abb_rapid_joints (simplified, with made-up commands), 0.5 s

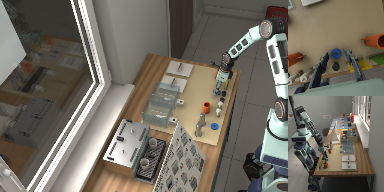R joints 61 48 19 107 -16 21 -35, 404 -338 40, 18 1 -98, 1 -100 -1, 61. Torso joints 415. Base. Camera 202 1060 1583, 30 -59 -75, -93 -36 -8
MoveAbsJ [61.3,48.1,18.6,107.3,-16.4,20.6,-34.9], v10, fine, tool0;
g_MoveTo 60.6;
Set_torso [415.2];
Set_base [0.0,0.0,0.0];

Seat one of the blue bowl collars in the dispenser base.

MoveAbsJ [61.0,48.8,18.3,107.1,-16.5,19.9,-34.8], v20, fine, tool0;
Set_base [0.0,-0.2,0.0];
